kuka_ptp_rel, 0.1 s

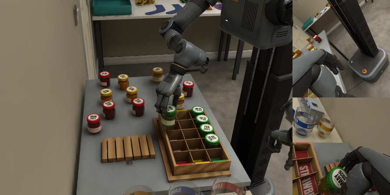R joints 41 22 -69 106 13 -78 63, 492 95 172, 0 0 -100, 93 36 0, 47, tips 16 15 124, 26 79 125, 6 77 125, -14 42 57. L joints -27 108 -15 110 140 -59 -125, 262 441 128, 0 0 -100, 30 95 0, 60, tips 16 -8 124, 27 -85 125, 6 -85 125, -13 -40 67. Torso joints 757. Camera 956 889 793, -36 -77 -53, -91 42 0

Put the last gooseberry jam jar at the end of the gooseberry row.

R: PTP_REL {A1 1.54, A2 -3.38, A3 -1.49, A4 -2.48, A5 -0.11, A6 -0.69, A7 1.21}
R: GRIP(32.0)
L: PTP_REL {A1 0.03, A2 -0.06, A3 0.01, A4 -0.03, A5 -0.06, A6 -0.06, A7 0.04}
L: GRIP(60.2)
